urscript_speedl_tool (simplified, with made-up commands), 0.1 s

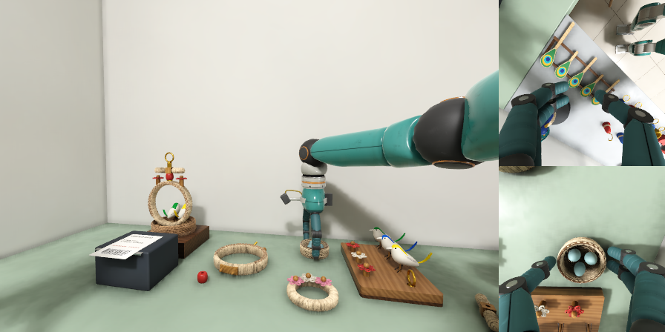R 164 226 595, 1 100 1, 13 -1 99, 77, tips 0 -48 146, 12 46 147, -12 46 147. L -338 70 170, 0 100 1, 44 0 -90, 38, tips 0 28 145, 12 -27 147, -12 -27 147. Base. Head -34 2. Camera 253, 0 4 100, 100 0 0

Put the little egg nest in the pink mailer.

right: speedl(in_tool([0.000, 0.000, 0.000, 0.00, 0.00, 0.00]), a=5)
right: rq_move(113)
right: set_thumb([0.000, 0.013, 0.000])
right: set_index([0.000, -0.013, 0.000])
right: set_middle([0.000, -0.013, 0.000])
left: speedl(in_tool([0.000, 0.000, 0.000, 0.00, 0.00, 0.00]), a=5)
left: rq_move(178)
left: set_thumb([0.000, 0.000, 0.000])
left: set_index([0.000, 0.000, 0.000])
left: set_middle([0.000, 0.000, 0.000])
set_base([0.000, 0.000, 0.00])
set_head([0.00, 0.00])
